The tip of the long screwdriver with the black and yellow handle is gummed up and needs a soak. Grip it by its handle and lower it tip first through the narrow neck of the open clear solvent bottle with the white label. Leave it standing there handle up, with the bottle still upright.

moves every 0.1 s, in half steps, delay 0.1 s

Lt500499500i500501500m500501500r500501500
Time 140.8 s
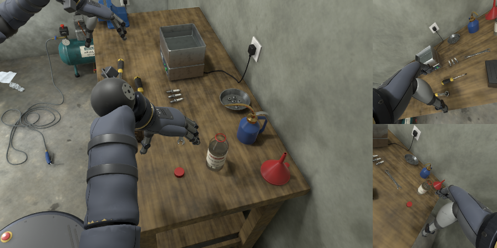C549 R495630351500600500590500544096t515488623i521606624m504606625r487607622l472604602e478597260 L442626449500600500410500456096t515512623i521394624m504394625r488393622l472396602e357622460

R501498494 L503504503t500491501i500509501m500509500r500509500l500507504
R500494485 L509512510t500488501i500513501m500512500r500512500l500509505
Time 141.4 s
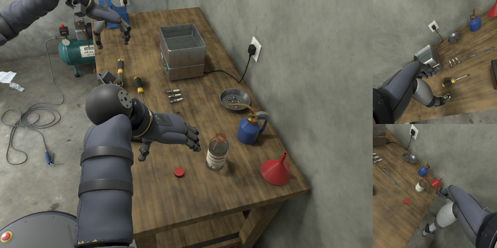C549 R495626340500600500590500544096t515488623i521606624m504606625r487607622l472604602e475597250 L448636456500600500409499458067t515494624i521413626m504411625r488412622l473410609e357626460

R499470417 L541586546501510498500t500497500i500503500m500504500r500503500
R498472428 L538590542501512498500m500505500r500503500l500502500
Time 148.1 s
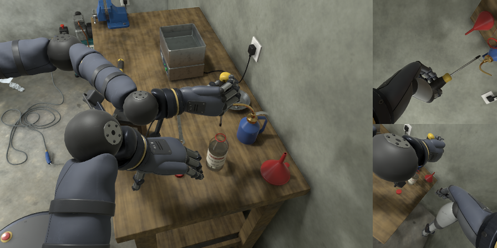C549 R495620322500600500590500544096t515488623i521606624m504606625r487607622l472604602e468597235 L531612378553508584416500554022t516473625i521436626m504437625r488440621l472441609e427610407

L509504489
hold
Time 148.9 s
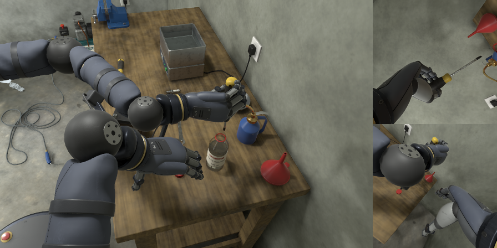C549 R495620322500600500590500544096t515488623i521606624m504606625r487607622l472604602e468597235 L532612376554508584416500555022t515473624i521436626m504436625r487440621l472441609e428609403

L499524506502500505500
L504532502502500505500
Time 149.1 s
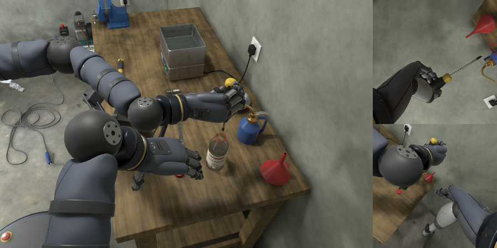C549 R495620322500600500590500544096t515488623i521606624m504606625r487607622l472604602e468597235 L532615376554508584416498555022t515473624i521436626m504436625r487440621l472441609e428610403

L503538499
L501540498
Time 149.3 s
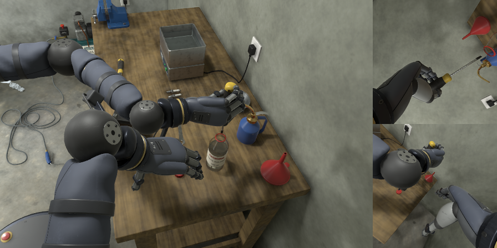C549 R495620322500600500590500544096t515488623i521606624m504606625r487607622l472604602e468597235 L533618376554508584416497555022t515473624i521436626m504436625r487440621l472441609e428611403

L500550500
L500558500e501526494
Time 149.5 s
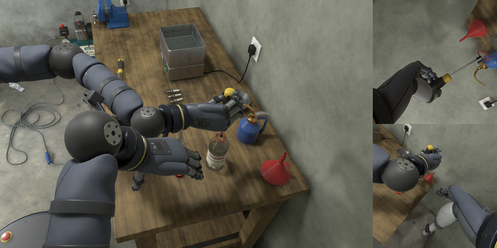C549 R495620322500600500590500544096t515488623i521606624m504606625r487607622l472604602e468597235 L533624376554508584416497555022t515473624i521436626m504436625r487440621l472441609e428615403

L500564500e498530495
L498562499e498530495
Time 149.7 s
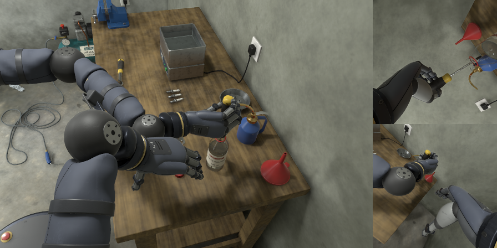C549 R495620322500600500590500544096t515488623i521606624m504606625r487607622l472604602e468597235 L533629376554508584416497555022t515473624i521436626m504436625r487440621l472441609e428616402

L498554499
L500540500
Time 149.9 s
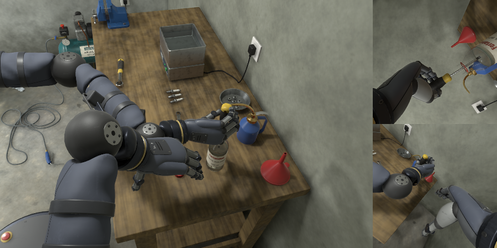C549 R495620322500600500590500544096t515488623i521606624m504606625r487607622l472604602e468597235 L533636376554508584416497555022t515473624i521436626m504436625r487440621l472441609e428620402

L500526500
L498516499
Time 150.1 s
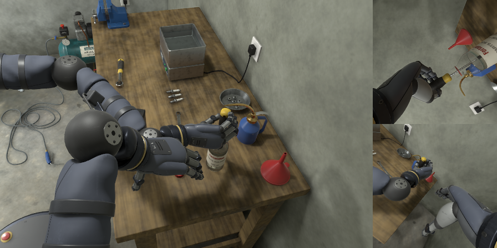C549 R495620322500600500590500544096t515488623i521606624m504606625r487607622l472604602e468597235 L533640376554508584416497554022t515473624i521436626m504436625r487440621l472441609e427622401

hold
L500502500
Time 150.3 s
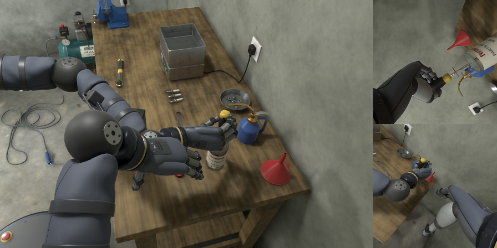C549 R495620322500600500590500544096t515488623i521606624m504606625r487607622l472604602e468597235 L533642376554508584416497555022t515473624i521436626m504436625r487440621l472441609e427624401

hold
hold
Lt500484496i500511497m500504499r501502499
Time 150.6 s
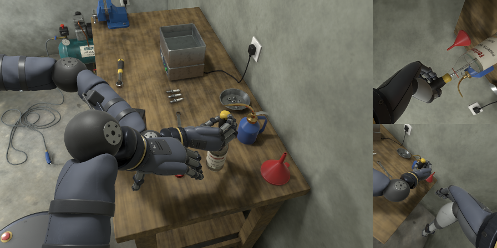C549 R495620322500600500590500544096t515488623i521606624m504606625r487607622l472604602e468597235 L533642376554508584416497555022t515473624i521436626m504436625r487440621l472441609e427624401

Lt500495499i500504499m500501500r500501500
Lt500501500i500499500m500499500r500499500l500499500
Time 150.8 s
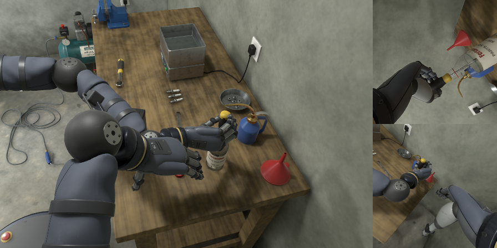C549 R495620322500600500590500544096t515488623i521606624m504606625r487607622l472604602e468597235 L533642376554508584416497555023t515474624i521436626m504436626r487439621l472441609e427624401

Lt500502500i500498500m500498500r500498500l500497500
Lt500502500i500497500m500496500r500496500l500496500
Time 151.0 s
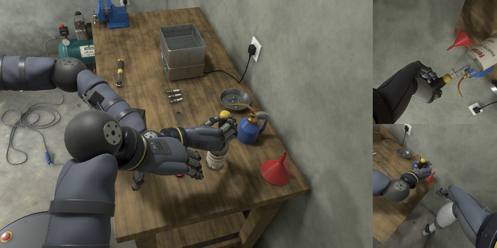C549 R495620322500600500590500544096t515488623i521606624m504606625r487607622l472604602e468597235 L533642376554508584416497555026t515476625i521435626m504435626r487438621l472440609e427624401

Lt500503500i500496500m500495500r500495500l500495500
Lt500510500i500488500m500489500r500487500l498483500
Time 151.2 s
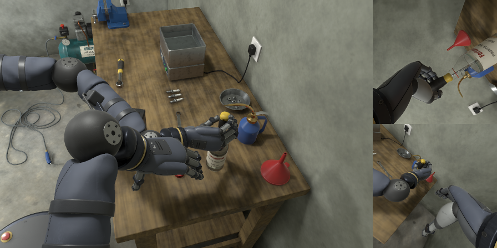C549 R495620322500600500590500544096t515488623i521606624m504606625r487607622l472604602e468597235 L533641376554508584416497555029t515477625i521433626m504432626r487435622l472437609e427623401

Lt500517500i500481500m500485500r500481500l499477501
Lt500523500i500476499m500479500r500475500l500476499
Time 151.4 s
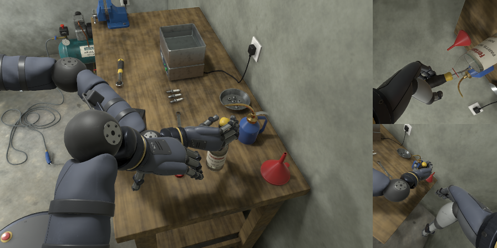C549 R495620322500600500590500544096t515488623i521606624m504606625r487607622l472604602e468597235 L533641376554508584416497555047t515485625i521422626m504423626r487425622l471422610e427623401

Lt500520499i500479499m500481500r501481501l500480495
Lt500512499m500485499r500485500l501488495
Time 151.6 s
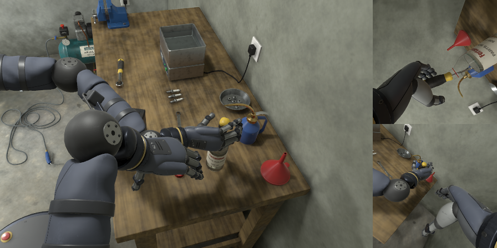C549 R495620322500600500590500544096t515488623i521606624m504606625r487607622l472604602e468597235 L533641376554508584416497555070t515496625i521410626m504413626r487412622l471411609e427623401

Lt500505500
Li500499500
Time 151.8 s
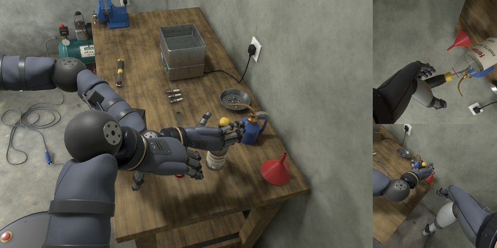C549 R495620322500600500590500544096t515488623i521606624m504606625r487607622l472604602e468597235 L533641376554508584416497555087t515504624i521402625m504403625r487403622l472405607e427623401

hold
L498500499r500499500
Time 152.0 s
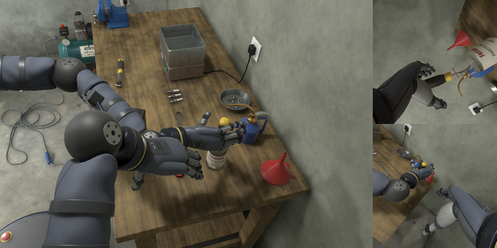C549 R495620322500600500590500544096t515488623i521606624m504606625r487607622l472604602e468597235 L533641376554508584416497555088t515505625i521402625m504402625r487402622l473405607e427623401

L492500492
L482498481
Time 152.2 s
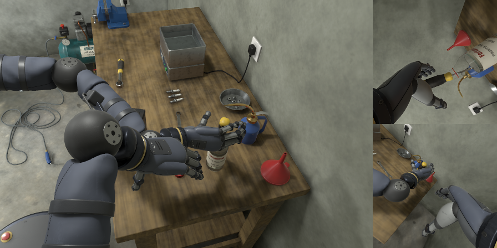C549 R495620322500600500590500544096t515488623i521606624m504606625r487607622l472604602e468597235 L532642375554508584416497555088t515505625i521402625m504402625r487401622l473405607e427624401

L467494464
L456488451
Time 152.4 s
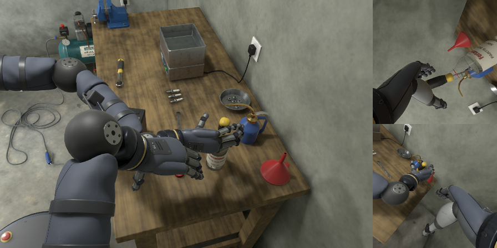C549 R495620322500600500590500544096t515488623i521606624m504606625r487607622l472604602e468597235 L529641372554508584416497555088t515505625i521402625m504402625r487401622l473405607e427624401

L451480442e505492489
L454474445e505488487
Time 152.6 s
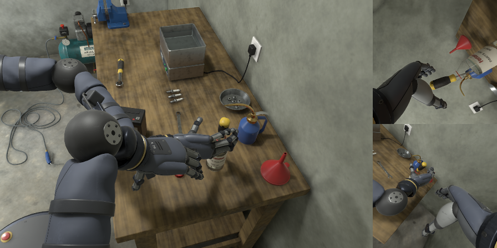C549 R495620322500600500590500544096t515488623i521606624m504606625r487607622l472604602e468597235 L524639366554508583416497555088t515505625i521402625m504402625r487401622l473405607e427624400

L466476462502498501500e505488487
L481482479
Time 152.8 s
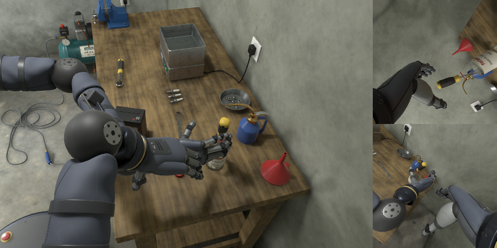C549 R495620322500600500590500544096t515488623i521606624m504606625r487607622l472604602e468597235 L520636361554508584416497555088t515505625i521402625m504402625r487401622l473405607e428622399

L492490492
hold
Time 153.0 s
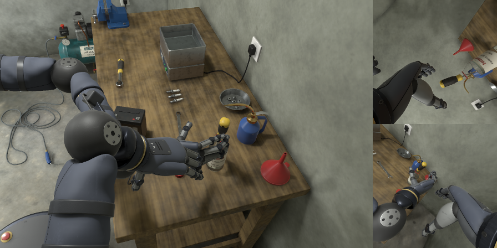C549 R495620322500600500590500544096t515488623i521606624m504606625r487607622l472604602e468597235 L519635360554508584416496554088t515505625i521402625m504402625r487401622l473405607e428622398

hold
hold
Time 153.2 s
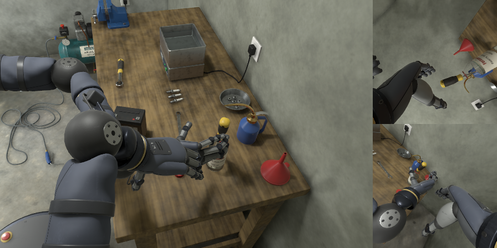C549 R495620322500600500590500544096t515488623i521606624m504606625r487607622l472604602e468597235 L519635360554508584416496554088t515505625i521402625m504402625r487401622l473405607e428622398

hold
hold
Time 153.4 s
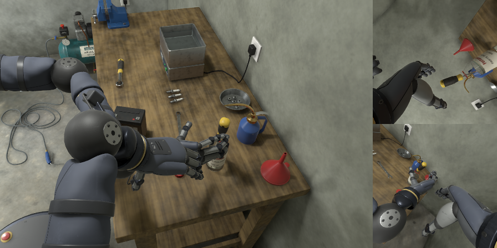C549 R495620322500600500590500544096t515488623i521606624m504606625r487607622l472604602e468597235 L519635360554508584416496554088t515505625i521402625m504402625r487401622l473405607e428622398

hold
hold
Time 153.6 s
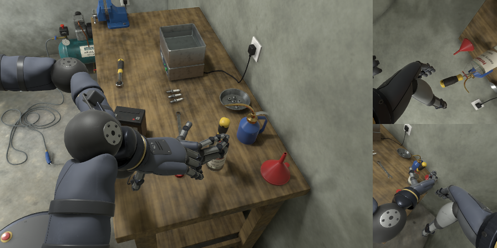C549 R495620322500600500590500544096t515488623i521606624m504606625r487607622l472604602e468597235 L519635360554508584416496554088t515505625i521402625m504402625r487401622l473405607e428622398

hold
hold
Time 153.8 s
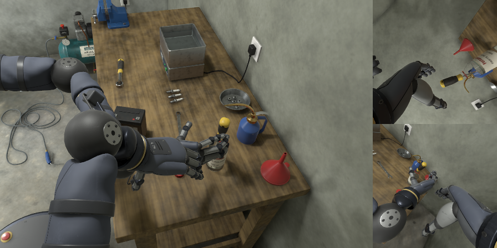C549 R495620322500600500590500544096t515488623i521606624m504606625r487607622l472604602e468597235 L519635360554508584416496554088t515505625i521402625m504402625r487401622l473405607e428622398

done
